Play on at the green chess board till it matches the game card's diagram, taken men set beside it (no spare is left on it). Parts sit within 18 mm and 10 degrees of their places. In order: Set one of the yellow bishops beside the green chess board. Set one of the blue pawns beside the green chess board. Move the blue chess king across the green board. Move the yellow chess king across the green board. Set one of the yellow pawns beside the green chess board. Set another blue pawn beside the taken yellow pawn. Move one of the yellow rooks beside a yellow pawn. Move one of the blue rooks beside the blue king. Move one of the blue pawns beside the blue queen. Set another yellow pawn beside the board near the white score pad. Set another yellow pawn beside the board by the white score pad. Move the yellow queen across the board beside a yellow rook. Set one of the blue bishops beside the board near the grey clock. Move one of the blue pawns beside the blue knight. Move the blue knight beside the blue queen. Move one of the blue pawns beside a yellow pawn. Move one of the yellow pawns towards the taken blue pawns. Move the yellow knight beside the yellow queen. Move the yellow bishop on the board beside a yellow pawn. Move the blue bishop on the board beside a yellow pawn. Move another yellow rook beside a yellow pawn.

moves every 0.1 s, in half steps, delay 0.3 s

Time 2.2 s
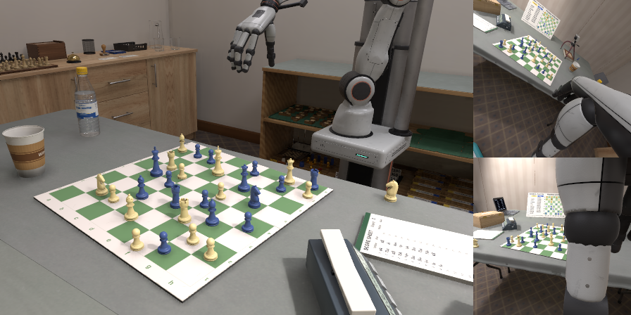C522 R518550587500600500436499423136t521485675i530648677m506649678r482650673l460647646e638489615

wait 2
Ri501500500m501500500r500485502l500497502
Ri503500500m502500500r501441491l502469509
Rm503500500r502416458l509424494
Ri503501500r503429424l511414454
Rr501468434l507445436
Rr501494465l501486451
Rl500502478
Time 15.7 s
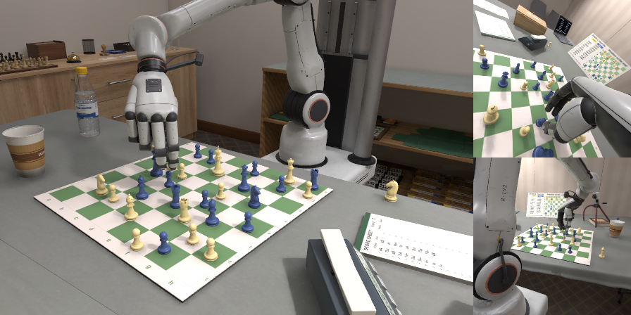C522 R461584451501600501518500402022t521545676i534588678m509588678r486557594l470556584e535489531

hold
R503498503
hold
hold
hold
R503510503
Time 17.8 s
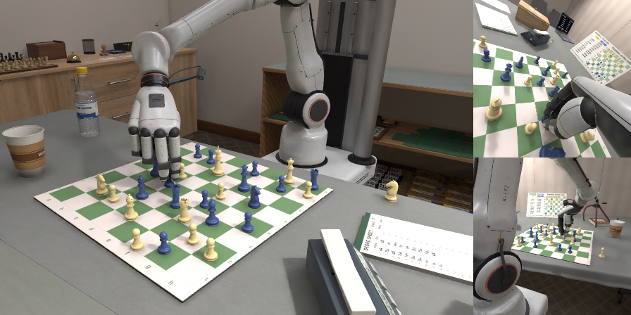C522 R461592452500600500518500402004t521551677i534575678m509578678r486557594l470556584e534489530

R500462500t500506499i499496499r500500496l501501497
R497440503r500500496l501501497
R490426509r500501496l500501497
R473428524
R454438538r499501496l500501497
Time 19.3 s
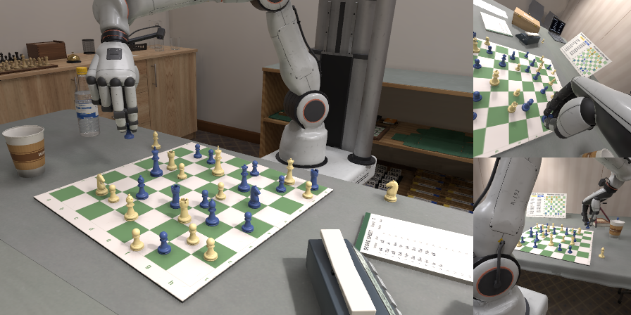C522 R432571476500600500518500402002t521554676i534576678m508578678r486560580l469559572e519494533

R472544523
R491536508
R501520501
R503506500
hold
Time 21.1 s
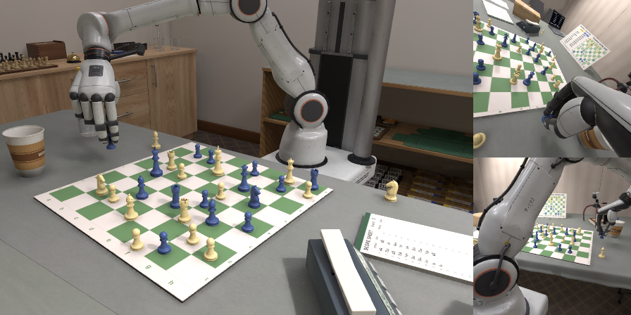C522 R417583488500600500518500402002t521553676i534576678m508578678r485561579l469559572e506501535

R501536501
R503522500
R501508501t500503499i500498500m500498499
Rt500499500i500499500m500499500l500500501
R501498501i500501500m500501500l500500501
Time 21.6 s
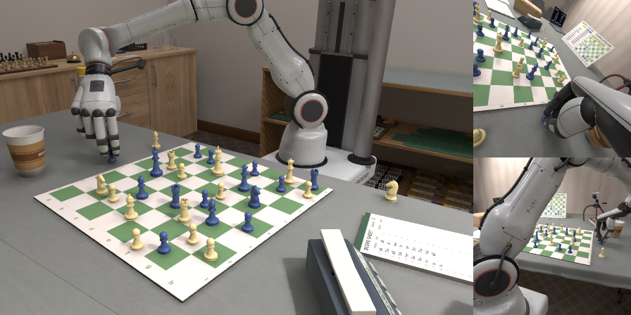C522 R416594488501600500518500402002t521553676i534576678m508578678r485561579l469559572e504503534

Rt500498500i500502500m500502500l501500500
Rt500498500i500503500m500503500l501500500
Rt500497500i500503500m500504500
Rt500493500i500511500m500508500r501497504l501498503
Rt500495500r500498504l500499505
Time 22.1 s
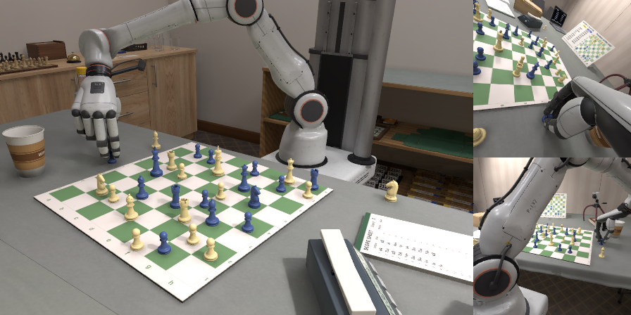C522 R416594488500600500518500402006t521552676i534577678m508580678r485561579l469559573e504503534

Rt500496500i500507500r500497509l501498507
R503494500r500500506l501499504
R503476500r500499504l500500502
R506454497r500500503l500500502
R516432491500498500500r500500503
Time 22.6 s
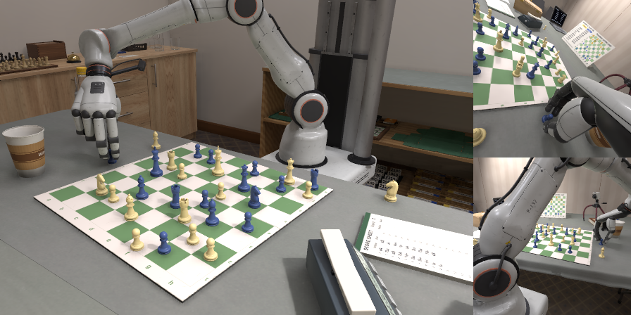C522 R416594488500600500518500402022t521545676i534588678m508588678r486558587l469557579e504503534

R532422482t500497500i500503500m501503500r500500503l501500502
R554434468500496500500r500500503l501500502
R573456456500494500500
R586474450501494499500m500501500r500499502l500499502
R588488448501494499500
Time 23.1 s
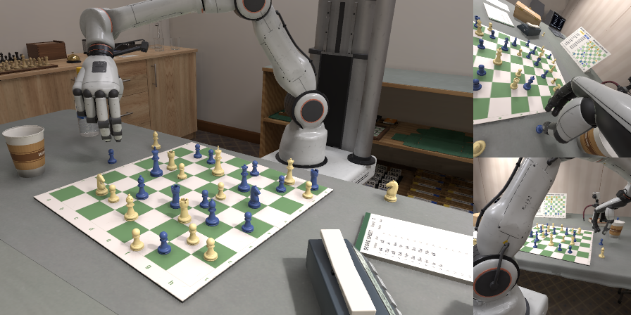C522 R421579485500600500519500402025t521543676i534589678m509590678r486558591l469557582e509499534

R582496451499494499500l501499501
R575498457499494499500
R559498466
R541498477499496499500
R520500490
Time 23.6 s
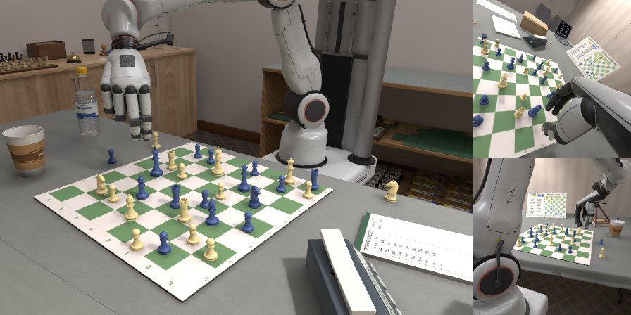C522 R443574471499600500525500403028t521542676i534591678m509591678r486557594l470556584e526491533

R506500497
hold
hold
R501498501
hold
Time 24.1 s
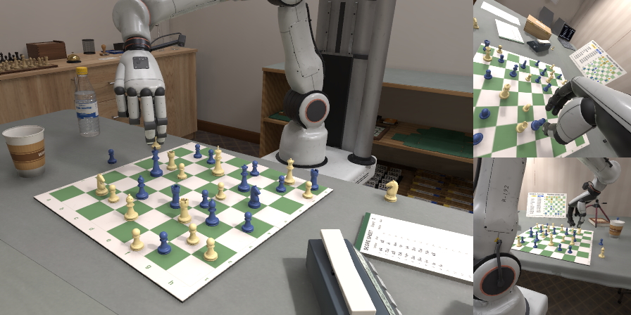C522 R451574467500600500527500404028t521542676i534591678m509591678r486557594l470556584e532490533

R501504501
R501514501
R501526501
R501536501
R501538501
R500532500
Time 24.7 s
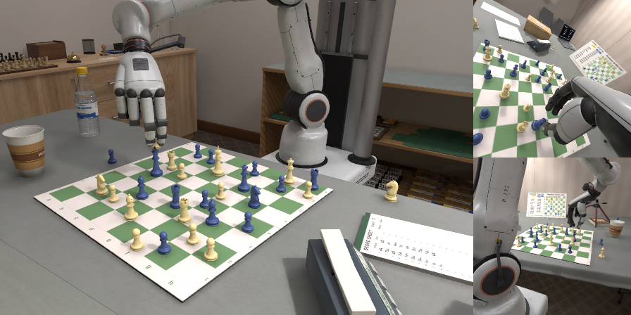C522 R451576467500600500527500404028t521542676i534591678m509591678r486557594l470556584e531490533

R501524501t500504500i500494500m500495500
R501516501
R501508501t500504500i500494500m500495500
Rt500504500i500494500m500495500
Rt500504500i500494500m500495500
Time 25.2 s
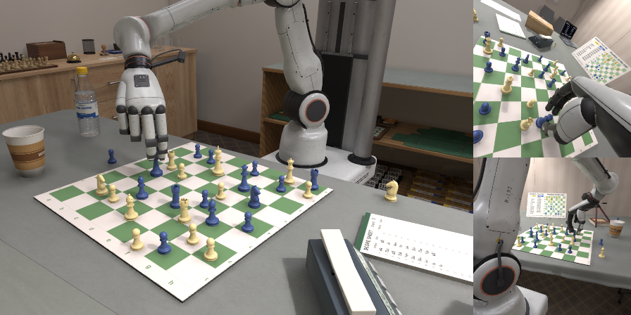C522 R451585467500600500527500404026t521543676i534590678m509590678r486557594l470556584e529491532

Rt500504500i499494500m500495500
Rt500504500i499493500m500495500
Rt500504500i500493500m500495500
Rt500504500i500495499m500494500
Rt500501500m500499500
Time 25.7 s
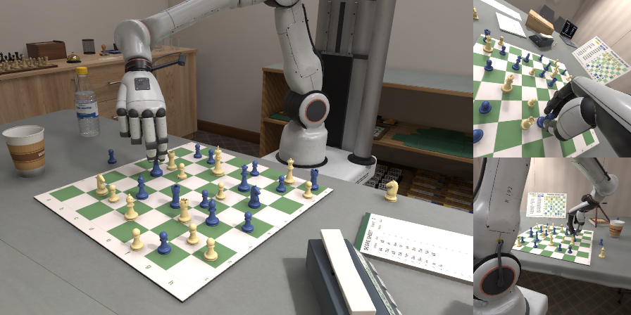C522 R451586467500600500527500404010t521549676i534580679m509582678r486557594l470556584e529491532

Rt501504498i499497498m500498498r500500498l500500499
Rt501508497i499496498m499497497r500500496l500500496
Ri499496499r500500496l501501496
Rr500500496l501501496
R501496501m500497499r500500496l501501496
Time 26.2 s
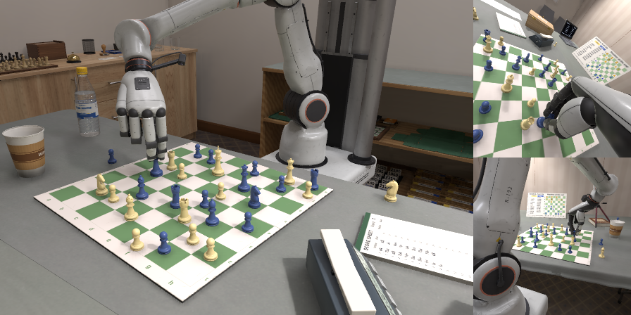C522 R451586467500600500527500404004t521551677i534574678m509578678r486557594l470556584e529491532

R500482500t501505499m500498500r500500496
R501464501t500504499i499498499r500501496l500501497
R504442502r500501497l500501497
R509430508
R534442526500498500500r499502498
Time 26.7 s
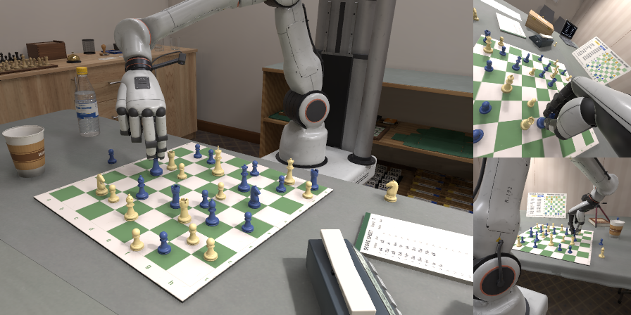C522 R451585467500600500527500404001t521553676i534573678m509577678r486557587l470557578e529490532

R557466546t501505499i499497499m500498499
R569484556501496499500t501506499i499496499r500502498l500501499
R572496559501494499500m500497499r500502497
R572500559501494499500t501506498l500501498
R575500559t501507498i499495498m500496498
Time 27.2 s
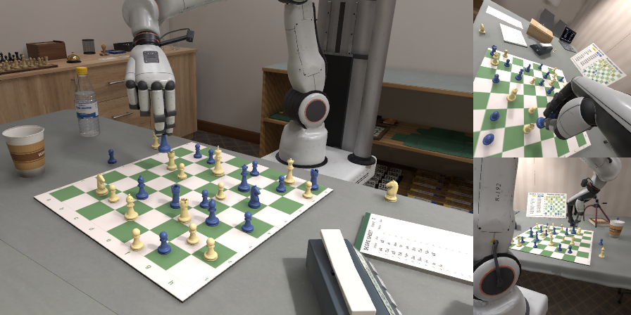C522 R458571472499600499528500404002t521552676i533573678m508577678r486559583l470558575e540488536

R575502559502496496500r500501498
R573506558502494496500
R568510555503494497500
R558514547503496497500
R541522533
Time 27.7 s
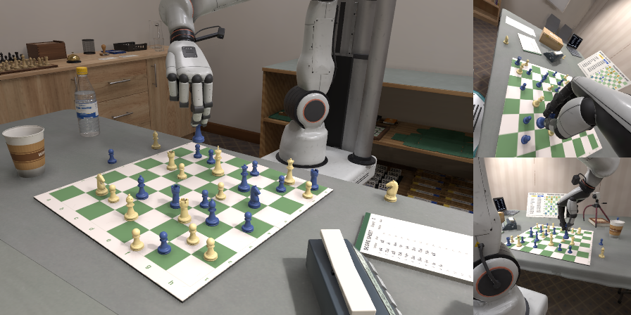C522 R478571488499600499532499405001t521553676i534572678m509577678r486561580l469559573e561486543

R523524520
R511516509502498496500
hold
R500502500
hold
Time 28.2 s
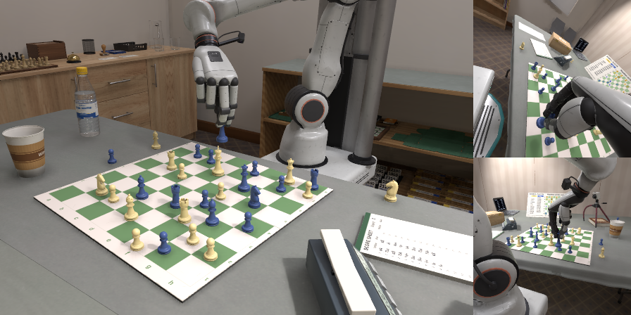C522 R491575499499600499534500406001t521553676i534572678m509577678r486561579l469559572e575488545

R500500500501500499500
hold
R500506500
R500516500
R499526499
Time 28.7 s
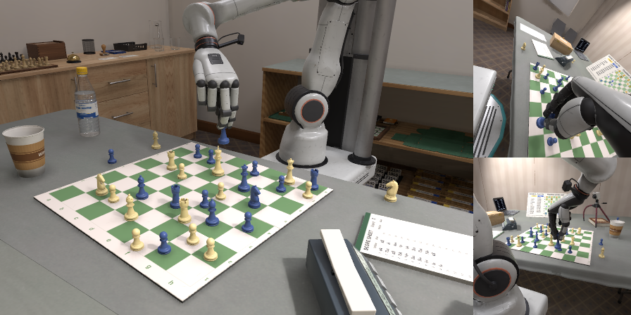C522 R491576499500600500535500406001t521553676i534572678m509577678r486561579l469559572e574488545

R499534499
R500536500
R501532501
R500524500
R499512501
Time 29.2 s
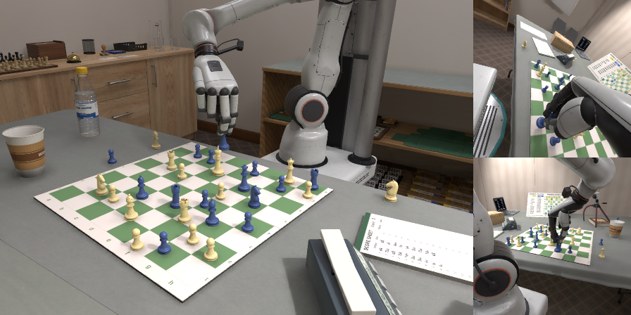C522 R491581499501600500535500406001t521553676i534572678m509577678r486561579l469559572e571488545

R500506500t500504499i499498500m500499500
R500504500t500501500i500501500m500500501
Rt500499500m500501500
Rt500498500i500503500m500502500
Rt500498500i500503500m500503500
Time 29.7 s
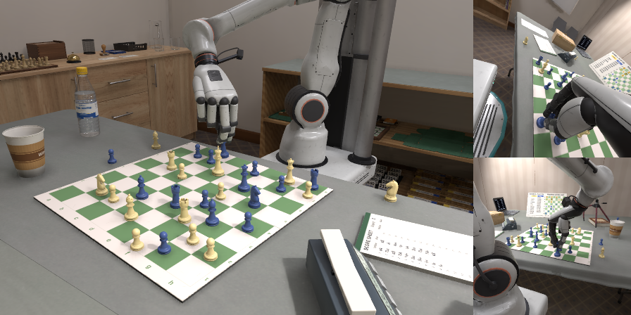C522 R491587499501600500535500406001t521552676i534572678m509577677r486561579l469559572e570487544

Rt500497499i500504500m500504500
Rt500491500i501512501m500511501r500498505l501498504
Rt500490500i501519500m500515500l500498504
Rt501493501i500516500m500510501r500497510l501497508
Rt501499500i499507500m500503500r500499506
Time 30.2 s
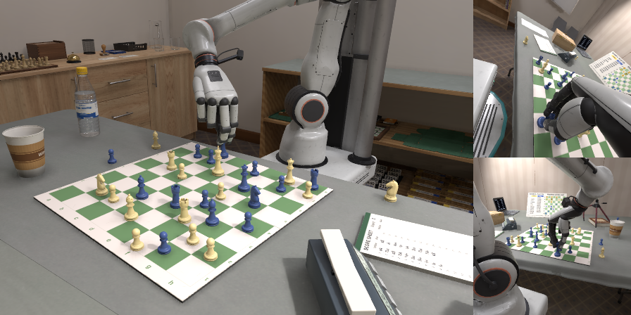C522 R491587499501600500535500406006t521549676i533575677m509579677r486561579l469559572e570487544

Rr500500505l500500504
Ri500498500r500500503l500500502
Rr500500503l500500503
R499500501
Rr500499502l501500502
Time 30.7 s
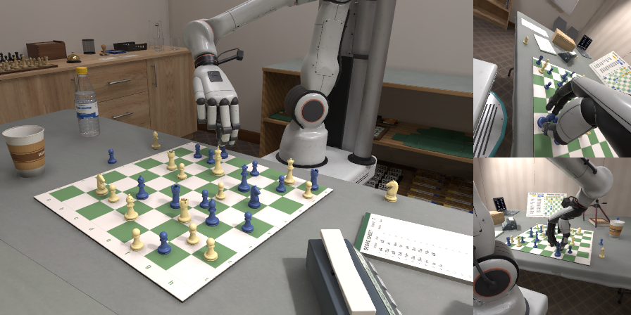C522 R491587499501600500535500406029t521541677i533592678m509592678r486558590l469556581e570487544

hold
hold
R500480500
R499460496
R497448476
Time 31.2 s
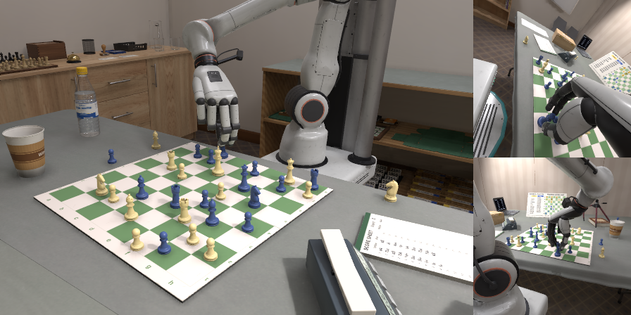C522 R491587499501600500535500406028t522542676i534591678m509591678r486557593l470556584e570487544

R497448452
R495464429
R495482416
R495494416499500501500
R494500425
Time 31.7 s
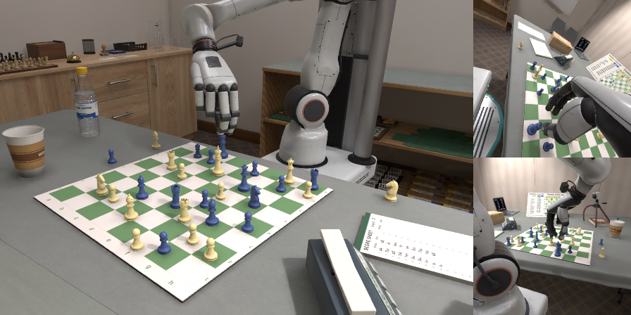C522 R491576491500600500535500406028t522542676i534591678m509591678r486557594l470556584e571488546

R495500440
R497500457
R500500479
hold
hold
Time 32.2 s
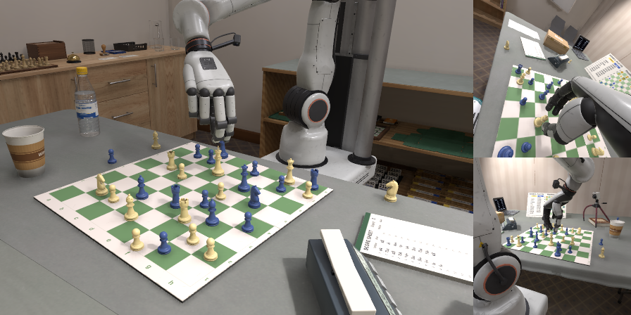C522 R489575471500600502535501406028t522542676i534591678m509591678r486557594l470556584e562486545

hold
R500508503
R500520503
R501532501
R501540501
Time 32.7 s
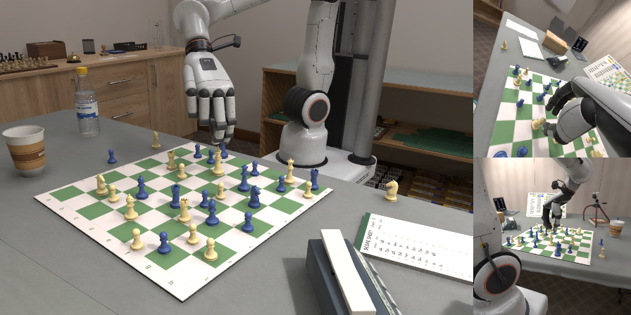C522 R489575470500600500535500406028t522542676i534591678m509591678r486557594l470556584e561486545

R500538500
R500532500t500502500i500498500m500497500
R500520500t500504500i500496500m500495500
R501510501i500496500
Rt500504500i500495500m500495500
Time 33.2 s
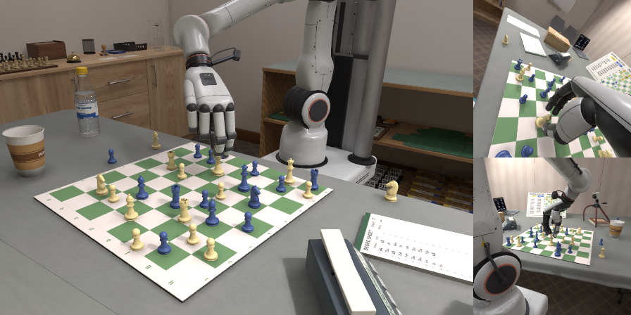C522 R489584470500600500535500406028t522542676i534591678m509591678r486557594l470556584e559486544

R500502503t500504500i500495500m500495500
R500500500i500495500m500495500
Rt499504500i500495500m500495500
Rt499504500i500495500m500495500
Rt500504500i500495500m500495500
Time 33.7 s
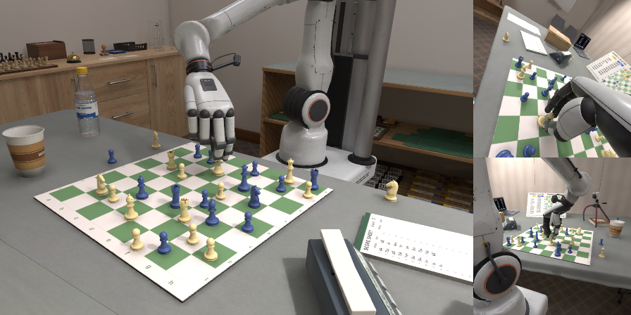C522 R489587470500600500535500406014t522548676i534584678m509583678r486557594l470556584e558486543

Rt500504500i500495500m500495500
Rt501500500i500499500m500498500
Rt500504499i499499499m500499499r500500499
Rt501508497i499497498m500498498r500500496l500500496
R500498503l501500496
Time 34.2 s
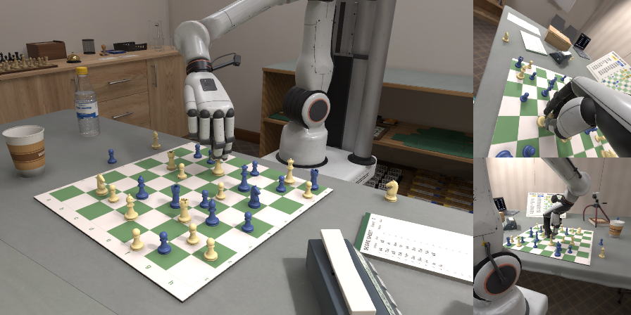C522 R489587470500600500535500406004t521551677i534578679m509577678r486557594l470556584e558486543

R500482500i499496499m500497499r500500496l501501496
R499462496t500506499i499495499r500500496l501501496
R500444482t500503500i499496499m500498500r500500496
R498434462r500501496l500501497
R496442436r499501497l500501497
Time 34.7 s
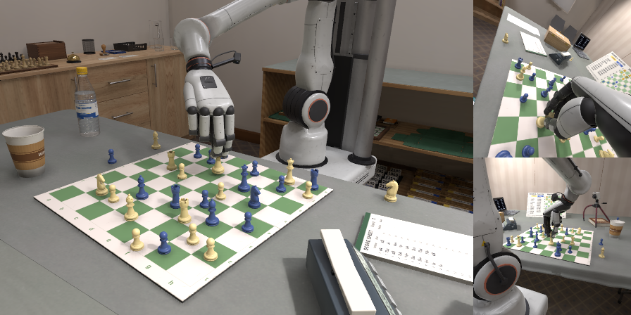C522 R489584470500600500535500406002t522554676i534578678m509576677r486557589l470556580e559486544

R495458413500502500500t501505498m500499499
R494476403500504500500t501506498r499502498
R494488401i499496499r500502498l500501498
R494494401497502500500t501506498m500498499r500502498
R494498398496504501500i499495498r500501497l500501498
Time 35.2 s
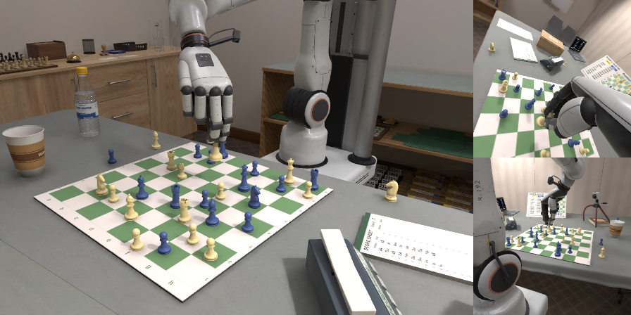C522 R488570453500600501534501406002t521553676i534577678m509575677r486558584l470558575e555486542

R493500399496504501500t501507498m500497499r499502498
R494500401r499502498
R494500401496504501500
R494500403
R494498401496504501500
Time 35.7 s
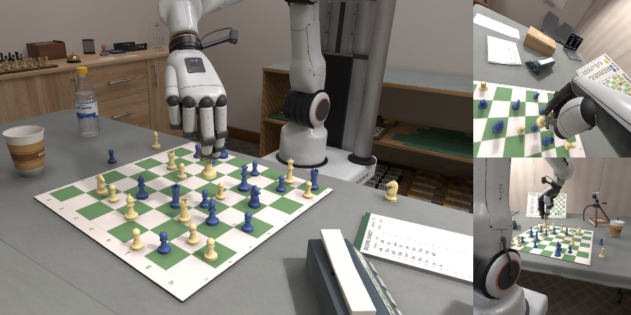C522 R486569425501600502532502405001t521553676i534577678m509575677r486560580l469559573e542488529

R494500401
R493502399496502501500
R493506402496504501500
R495514408
R496522420
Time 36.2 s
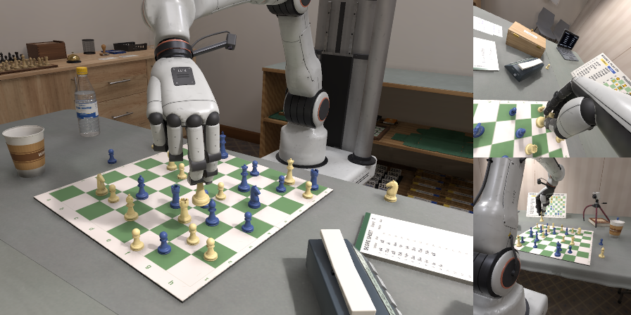C522 R485569398501600502529502404001t521553676i534577678m509575677r485561580l469559573e532495511

R496528447494502503500
R496528474
R498516491
hold
hold
